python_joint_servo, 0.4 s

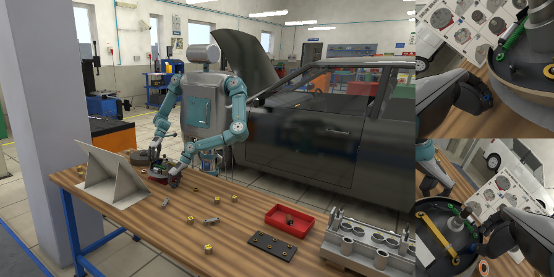R joints 23 21 -52 107 -2 -69 46, 449 -61 109, 14 3 -99, 97 22 14, 27, tips 15 26 124, 23 67 125, 7 68 125. L joints 42 32 -77 86 14 -49 62, 479 138 16, 1 0 -100, -98 20 -1, 6, tips 15 -38 123, 24 -60 125, 6 -59 124. Torso joints 420. Base. Camera 1394 1086 715, -75 -59 -31, -62 78 1
right.servo_j([0.410, 0.359, -0.909, 1.860, -0.036, -1.204, 0.799])
right.gripper.move(0.027)
right.move_thumb(0.015, 0.026, 0.124)
right.move_index(0.023, 0.067, 0.125)
right.move_middle(0.007, 0.068, 0.125)
left.servo_j([0.737, 0.555, -1.348, 1.494, 0.240, -0.853, 1.080])
left.gripper.move(0.006)
left.move_thumb(0.015, -0.038, 0.123)
left.move_index(0.024, -0.060, 0.125)
left.move_middle(0.006, -0.059, 0.124)
torso.move(0.420)
base.move(0.000, 0.000, 0.000)

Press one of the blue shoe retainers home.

right.servo_j([0.404, 0.372, -0.927, 1.827, -0.051, -1.154, 0.825])
right.move_middle(0.007, 0.069, 0.125)
left.servo_j([0.740, 0.552, -1.348, 1.487, 0.246, -0.851, 1.076])
left.gripper.move(0.000)
left.move_thumb(0.016, -0.052, 0.118)
left.move_index(0.022, -0.051, 0.122)
left.move_middle(0.006, -0.051, 0.121)
